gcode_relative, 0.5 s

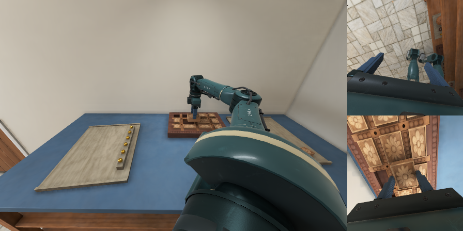R 331 -699 99, -1 1 -100, -56 83 1, 56. L 300 280 148, 1 1 -100, 0 -100 -1, 110. Base. Head -57 30. Camera 79 -76 472, 47 -73 -50, -84 -54 0

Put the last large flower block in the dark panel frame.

T1 G91 G1 X29.5 Y2.1 Z-11.8 A0.2 B0.2 C-1.2 S46.9
